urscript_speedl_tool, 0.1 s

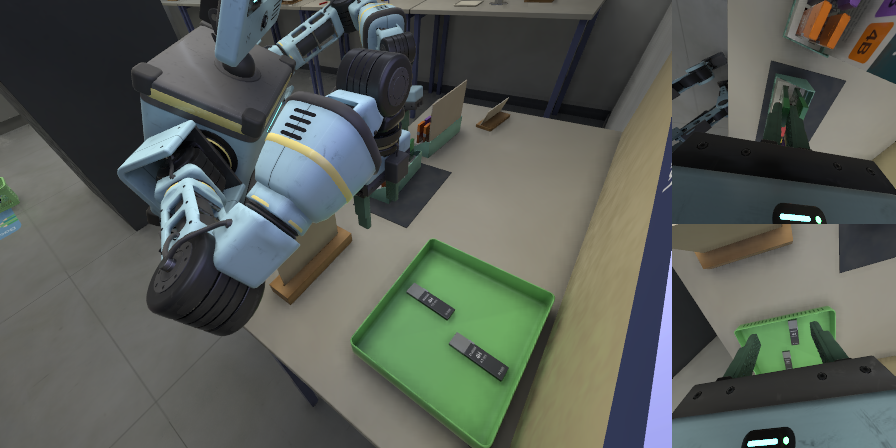R 25 362 380, 0 100 -1, 65 1 76, 70. L 127 468 788, 6 99 -15, 80 -13 -59, 8. Base. Camera 582, -10 72 69, 99 13 0

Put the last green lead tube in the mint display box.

speedl(in_tool([0.000, 0.000, 0.000, 0.00, 0.00, 0.00]), a=5) # right
rq_move(92) # right
speedl(in_tool([-0.023, 0.027, 0.060, 0.34, 0.26, -0.01]), a=5) # left
rq_move(242) # left
set_base([0.000, 0.000, 0.00])
